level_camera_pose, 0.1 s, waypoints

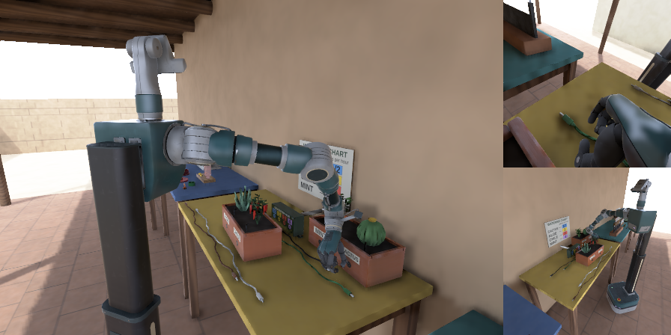R 306 575 850, 28 92 -28, -72 1 -69, 16, tips 17 25 107, 17 69 107, 6 43 74, -10 40 66, -21 39 60. Base. Camera 626, 0 23 97, 100 1 0
R577644463528592472428501431016t500500500i500500500m500500500r500500500l500500500 B500500500

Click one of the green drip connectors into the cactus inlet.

R577645458i500499500l501500500
